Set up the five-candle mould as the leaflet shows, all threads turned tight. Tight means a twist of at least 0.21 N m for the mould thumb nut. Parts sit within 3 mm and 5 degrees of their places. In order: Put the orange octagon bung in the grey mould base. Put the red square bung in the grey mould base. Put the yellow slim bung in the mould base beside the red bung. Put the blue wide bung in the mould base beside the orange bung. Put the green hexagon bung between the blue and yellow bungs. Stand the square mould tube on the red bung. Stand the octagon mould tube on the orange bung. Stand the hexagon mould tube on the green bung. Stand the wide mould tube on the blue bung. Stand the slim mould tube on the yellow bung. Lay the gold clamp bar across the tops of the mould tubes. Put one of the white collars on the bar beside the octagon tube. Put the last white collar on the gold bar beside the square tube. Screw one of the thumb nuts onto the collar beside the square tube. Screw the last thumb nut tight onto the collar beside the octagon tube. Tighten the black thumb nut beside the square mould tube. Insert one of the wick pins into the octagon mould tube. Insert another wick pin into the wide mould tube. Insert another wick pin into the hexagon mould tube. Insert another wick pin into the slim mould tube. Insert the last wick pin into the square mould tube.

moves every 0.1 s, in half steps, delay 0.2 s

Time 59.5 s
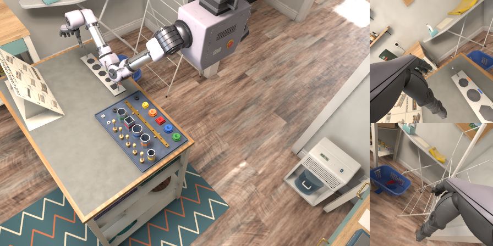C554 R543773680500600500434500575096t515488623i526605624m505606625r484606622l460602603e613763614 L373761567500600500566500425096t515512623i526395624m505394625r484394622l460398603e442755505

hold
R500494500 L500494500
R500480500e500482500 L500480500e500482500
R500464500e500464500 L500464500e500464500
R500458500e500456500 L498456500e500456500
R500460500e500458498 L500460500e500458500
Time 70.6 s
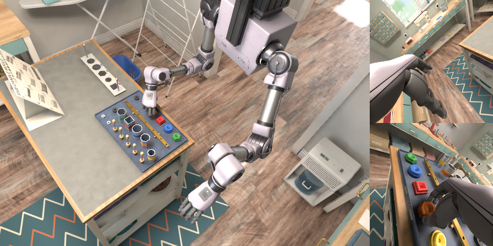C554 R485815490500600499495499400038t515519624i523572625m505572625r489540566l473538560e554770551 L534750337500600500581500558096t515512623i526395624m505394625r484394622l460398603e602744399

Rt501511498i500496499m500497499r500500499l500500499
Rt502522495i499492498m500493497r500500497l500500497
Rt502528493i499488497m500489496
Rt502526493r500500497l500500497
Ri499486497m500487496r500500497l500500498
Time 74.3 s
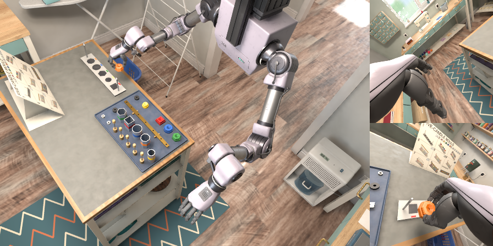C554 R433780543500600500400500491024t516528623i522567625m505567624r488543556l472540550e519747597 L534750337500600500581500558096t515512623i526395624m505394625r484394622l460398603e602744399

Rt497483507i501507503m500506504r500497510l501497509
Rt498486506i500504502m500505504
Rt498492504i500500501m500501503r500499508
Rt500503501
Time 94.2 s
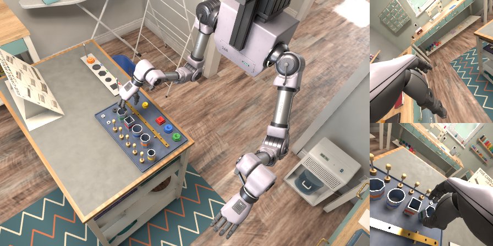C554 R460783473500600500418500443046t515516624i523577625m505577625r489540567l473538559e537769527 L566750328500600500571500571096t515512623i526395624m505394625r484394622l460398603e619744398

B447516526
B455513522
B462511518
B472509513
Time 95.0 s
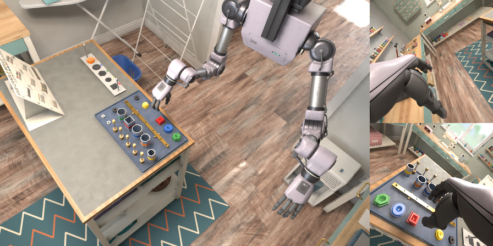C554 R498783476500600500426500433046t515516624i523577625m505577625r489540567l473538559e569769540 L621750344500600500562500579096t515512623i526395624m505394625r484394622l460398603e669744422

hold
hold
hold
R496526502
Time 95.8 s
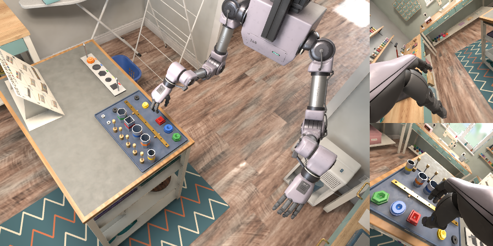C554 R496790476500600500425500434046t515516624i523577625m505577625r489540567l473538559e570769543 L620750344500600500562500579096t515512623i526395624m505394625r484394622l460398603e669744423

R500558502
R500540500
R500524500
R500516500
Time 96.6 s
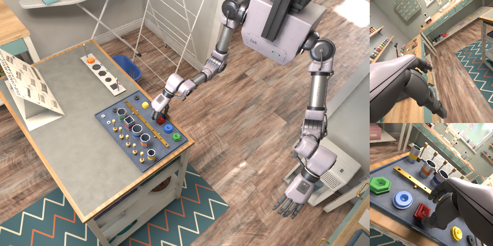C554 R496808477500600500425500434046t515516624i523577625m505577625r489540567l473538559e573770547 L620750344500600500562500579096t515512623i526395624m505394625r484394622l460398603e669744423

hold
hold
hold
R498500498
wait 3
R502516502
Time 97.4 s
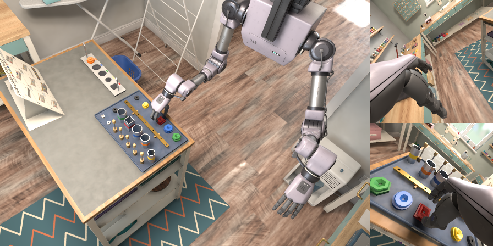C554 R496808476500600500425500434046t515516624i523577625m505577625r489540567l473538559e573770547 L620750344500600500562500579096t515512623i526395624m505394625r484394622l460398603e669744423

R502530504
R502532502
R500528500
R500516500
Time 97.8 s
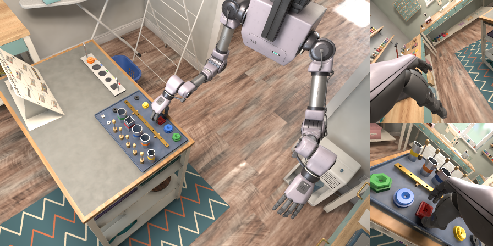C554 R496812477500600500425500434046t515516624i523577625m505577625r489540567l473538559e573770548 L620750344500600500562500579096t515512623i526395624m505394625r484394622l460398603e669744423

hold
hold
Rt500502500i500499500m500498500
Rt500505500i500496500m500495500
Rt500505500m500495500
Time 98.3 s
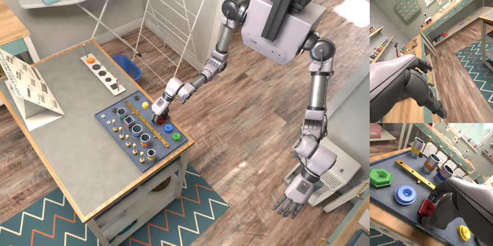C554 R496815477500600500425500434046t515516624i523577625m505577625r489540567l473538559e573770548 L620750344500600500562500579096t515512623i526395624m505394625r484394622l460398603e669744423

Rt500505500i500496500m500495500
Rt500504500i500496500m500495500
Rt500504500i500496500m500495500
Rt500499500i500496500m500499500
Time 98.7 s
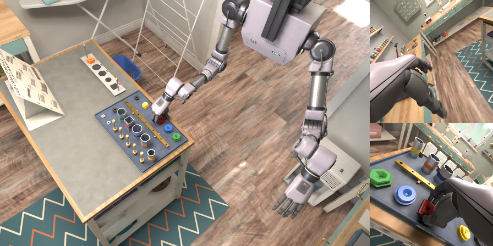C554 R496815477500600500425500434035t515522625i523573625m505571625r489540567l473538559e573770548 L620750344500600500562500579096t515512623i526395624m505394625r484394622l460398603e669744423

Ri500496500
Rt500505499i500499500m500497499r500500499
Rt501517497i500496499m500492498r500500497l500500499
Rt502526493i499492498m500488496l500500497
Rt503527492i499489497m500487495r500500497
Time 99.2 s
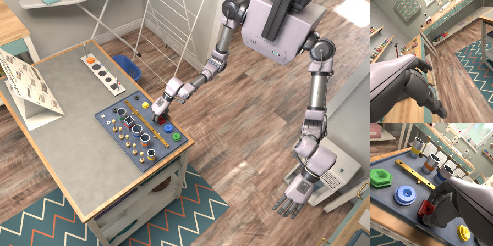C554 R496815477500600500425500434033t515521625i522569625m505569626r489540566l473538559e573770548 L620750344500600500562500579096t515512623i526395624m505394625r484394622l460398603e669744423

Ri499487497m500486495r500500497l500500498
Rr500500497l500500498
Rm500485495r500500497l500500498
Rt503526492r500500497l500500498
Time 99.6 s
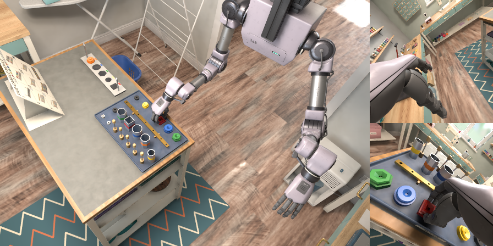C554 R496815477500600500425500434030t515524624i522569625m505569626r489540562l473538556e573770548 L620750344500600500562500579096t515512623i526395624m505394625r484394622l460398603e669744423

hold
R500498500r500501498l500501498
R500474500
R500442500
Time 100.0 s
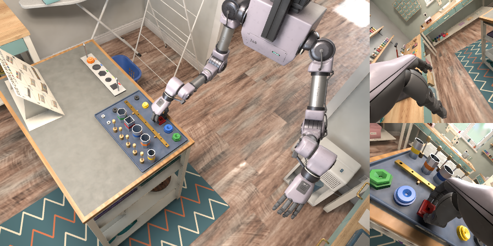C554 R496815477500600500425500434030t515524624i522569625m505569626r489540558l473538554e573770548 L620750344500600500562500579096t515512623i526395624m505394625r484394622l460398603e669744423

R498414500r500501499l500501499
R498402500
R496396502500500500500
R488398508m500485494r500501499l500501499
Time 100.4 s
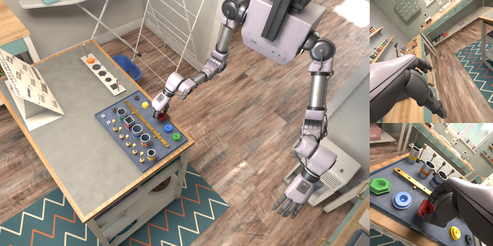C554 R496800477500600500425500434030t515524624i522569625m505569626r488542557l472539552e572769546 L620750344500600500562500579096t515512623i526395624m505394625r484394622l460398603e669744423

R463422529
R438450550
R424478565
R418492569
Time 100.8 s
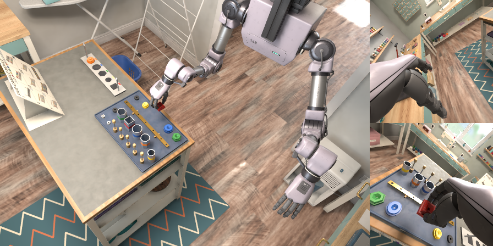C554 R493783480500600500425500434030t515524624i522569625m505569626r488543556l472540551e563768547 L621749344500600500562500579096t515512623i526395624m505394625r484394622l460398603e669744423

R418500569
R414500571
R416500571
R418500569
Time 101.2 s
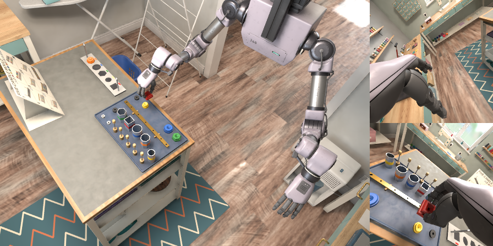C554 R475780494500600500425500434030t515524624i522569625m505569626r488543556l472540551e541759571 L620750344500600500562500579096t515512623i526395624m505394625r484394622l460398603e669744423

R418500567
R416498569
R418498569
R418500567
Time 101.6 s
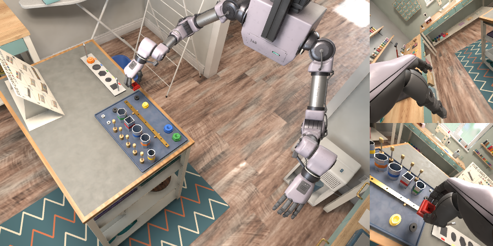C554 R454780512500600500425500434030t515524624i522569625m505569626r488543556l472540551e523736593 L620750344500600500562500579096t515512623i526395624m505394625r484394622l460398603e669744423

R418500567
R418502567
R422514565
R430532558500502500500
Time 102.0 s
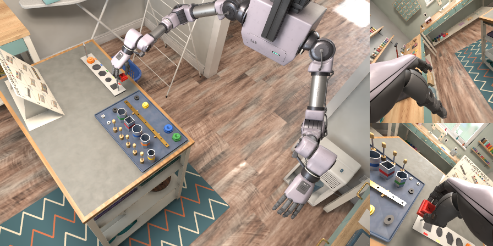C554 R439780525500600500425500434030t515524624i522569625m505569626r488543556l472540551e517727596 L620750344500600500562500579096t515512623i526395624m505394625r484394622l460398603e669744423

R457566537
R484592513
R500602500502500502500
R502594496
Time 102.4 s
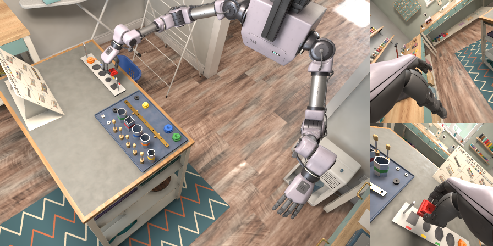C554 R424787537501600499425500434030t515524624i522569625m505569626r488543556l472540551e515730588 L620750344500600500562500579096t515512623i526395624m505394625r484394622l460398603e669744423

R504574496
R502550498
R500528500
R500516500
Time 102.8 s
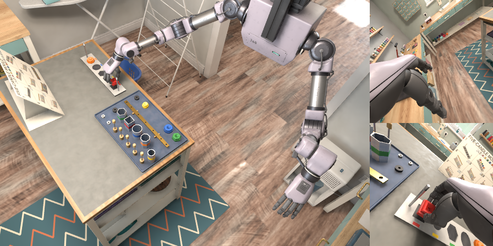C554 R424807537500600500425500434030t515524624i522569625m505569626r488543556l472540551e517739577 L620750344500600500562500579096t515512623i526395624m505394625r484394622l460398603e669744423

hold
hold
hold
hold
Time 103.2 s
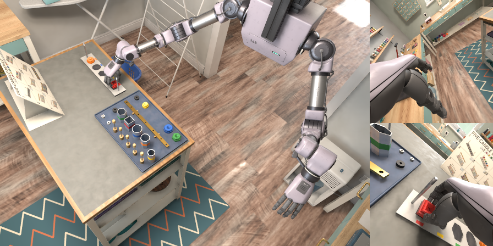C554 R424811537500600500425500434030t515524624i522569625m505569626r488543556l472540551e517740574 L620750344500600500562500579096t515512623i526395624m505394625r484394622l460398603e669744423

R500504498498498504500
R500510498498496508500
R500514500498498506500
R500514500
R500514500
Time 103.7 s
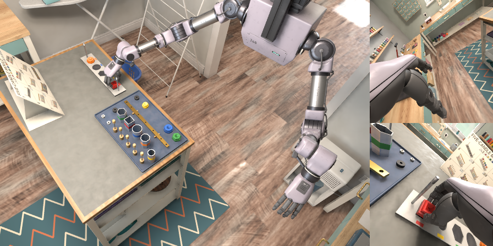C554 R424812537497600499426497433030t515524624i522569625m505569626r488543556l472540551e517741574 L620750344500600500562500579096t515512623i526395624m505394625r484394622l460398603e669744423

R500516500
hold
hold
R504506502t503520495i499492498m500489496
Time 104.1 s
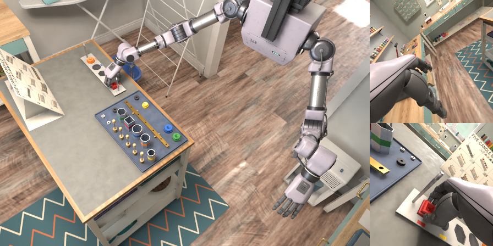C554 R424814537496600499426496433030t515523624i522568625m505568625r488543556l472540551e517741572 L620750344500600500562500579096t515512623i526395624m505394625r484394622l460398603e669744423

R504500502t501507499i500497499m500496499
Rt500499500i500499500m500500499
Ri500499500m500500499
Rt500499500i500500499m500501500
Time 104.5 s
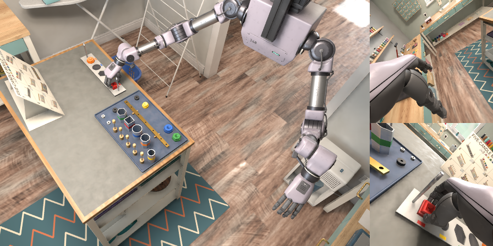C554 R424814537496600499426496433030t515523624i522569625m505569626r488543556l472540551e518742573 L620750344500600500562500579096t515512623i526395624m505394625r484394622l460398603e669744423

Rt500499500i500501500
Rt500497500i500502500m500502500
Rt500493500i501506500m500507500r500499503l500499502
Rt501495500i501507500m500507499r500498506l500499504
Rt501498500i500504500m500504500r500498506l500499504
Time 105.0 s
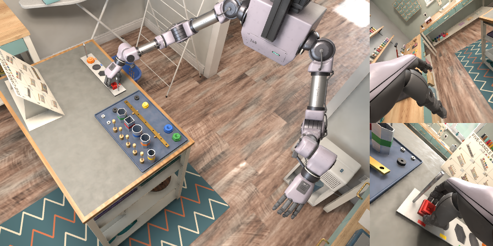C554 R424814537496600499426496433037t514520624i523572626m505572626r488543556l472540551e518742573 L620750344500600500562500579096t515512623i526395624m505394625r484394622l460398603e669744423

R498486500r500499505l500499505
R498462500i500499500m500499500r500500504l500499504
R498438500r500500503l500499503
R500416500l500499502
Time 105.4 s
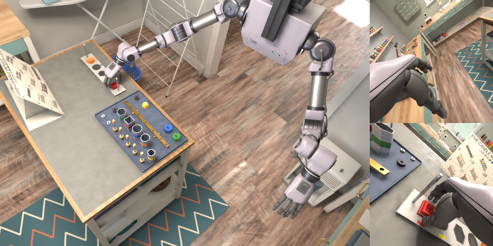C554 R424812537496600499426496433046t515517624i523577625m505577626r489540563l473539557e518741574 L620750344500600500562500579096t515512623i526395624m505394625r484394622l460398603e669744423

R502402500
R506400498500498498500
R525416483500492498500
R553440464500484498500
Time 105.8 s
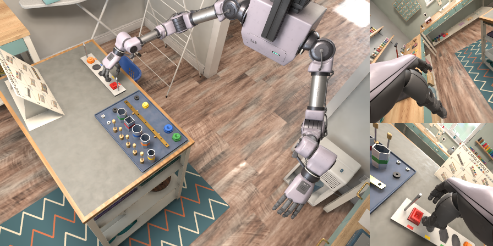C554 R424793537496600499426496433045t515517624i523577625m505577625r489540566l473538559e517735586 L620750344500600500562500579096t515512623i526395624m505394625r484394622l460398603e669744423

R574472449500478498500t500502500i500499500m500499500
R582490443500474498500t500507499i500496499m500497499r500500499l500500499
R584498443500474496500t500502500i500499500m500499500r500500501l500500501
R584500443500474496500t500499500r500500501l500500501
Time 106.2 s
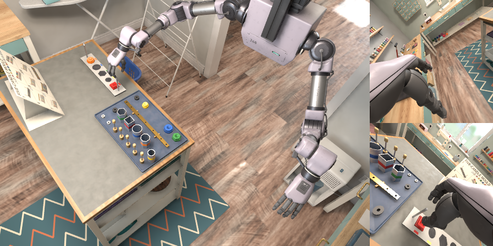C554 R436782528496600499435497424043t515518624i523576625m505576625r489540566l473537559e516724597 L620750344500600500562500579096t515512623i526395624m505394625r484394622l460398603e669744423

R584502443500474498500
R586502441500474498500
R584502443500474496500
R582506443500474496500
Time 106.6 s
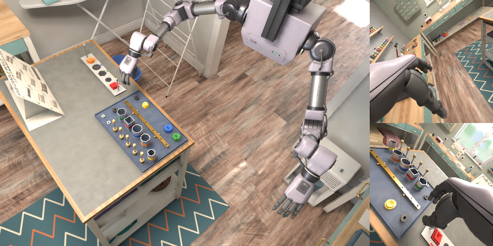C554 R455782516498600500451499413042t515519624i523575625m505575625r489540566l473538560e519725600 L620750344500600500562500579096t515512623i526395624m505394625r484394622l460398603e669744423

R568528454500480498500
R545562468500486498500
R523584483
R508588494500498500500
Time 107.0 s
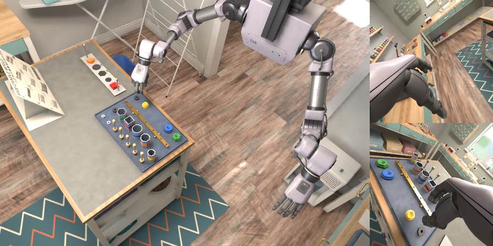C554 R472787505500600500466500406042t515518624i523575625m505575625r489540566l473538560e526737595 L620750344500600500562500579096t515512623i526395624m505394625r484394622l460398603e669744423

R502576500
R500552500
R498532500
R498518502
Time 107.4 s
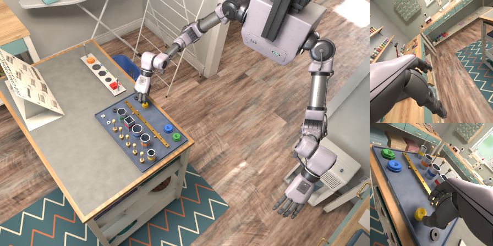C554 R474804503500600500468500405042t515518624i523575625m505575625r489540566l473538560e535751586 L620750344500600500562500579096t515512623i526395624m505394625r484394622l460398603e669744423

R500508502
R500502500
hold
hold
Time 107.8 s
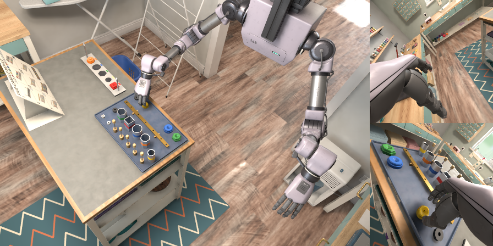C554 R473808503500600500468500405042t515518624i523575625m505575625r489540566l473538560e537753584 L620750344500600500562500579096t515512623i526395624m505394625r484394622l460398603e669744423

R498516500
R498530500
R500534500
R500528500
R500516500
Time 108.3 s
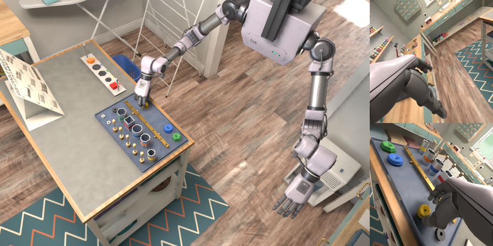C554 R473811503500600500468500405042t515518624i523575625m505575625r489540566l473538560e538754582 L620750344500600500562500579096t515512623i526395624m505394625r484394622l460398603e669744423

hold
hold
Rt500501500i500498500m500498500
Rt500505500i500495500m500495500
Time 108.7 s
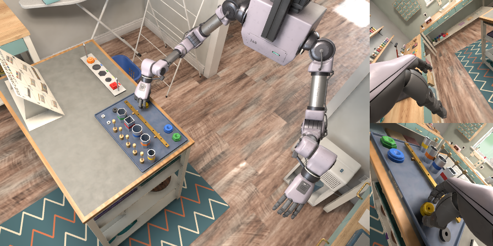C554 R473815503500600500468500405042t515518624i523575625m505575625r489540566l473538560e539756580 L620750344500600500562500579096t515512623i526395624m505394625r484394622l460398603e669744423

Ri500495500
Rt500504500i500495500m500495500
Rt500504500i500495500m500495500
Ri500495500m500495500
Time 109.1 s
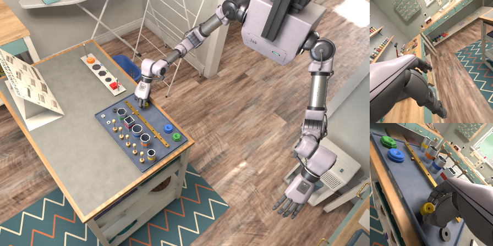C554 R473815503500600500468500405032t515523624i523570625m505570625r489540566l473538560e539756580 L620750344500600500562500579096t515512623i526395624m505394625r484394622l460398603e669744423

Rt500504500i499495500m500495500
Rt500499500i499494500m500498500
Rt500505499i500497499m500498499l500500499
Rt501516496i500494498m500494497r500500497l500500498
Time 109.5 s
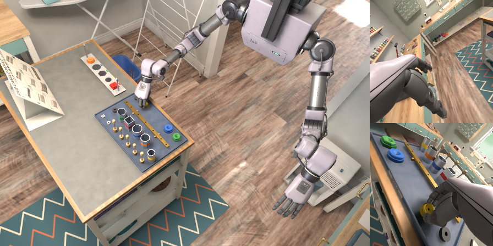C554 R473815503500600500468500405026t515524625i522566626m505566626r489540566l473538560e539756580 L620750344500600500562500579096t515512623i526395624m505394625r484394622l460398603e669744423

Rt502521495i499493498m500493497l500500497
Rt502519495i499493498m500492497r500500497
Rt502519495i499491497m500489496r500500497l500500498
Ri499490497r500500497l500500498
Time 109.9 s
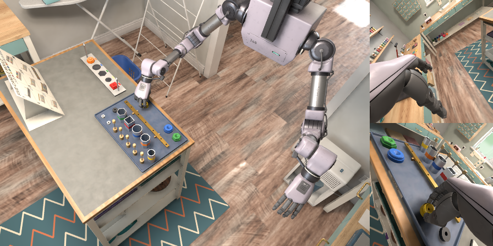C554 R473815503500600500468500405024t515526624i522565626m505566625r489540564l473538558e539755580 L620750344500600500562500579096t515512623i526395624m505394625r484394622l460398603e669744423

Rr500500497l500500498
Rt502520494m500488495r500500497l500500498
Ri499490497l500500498
R502496500t502521494r500501497l500501498
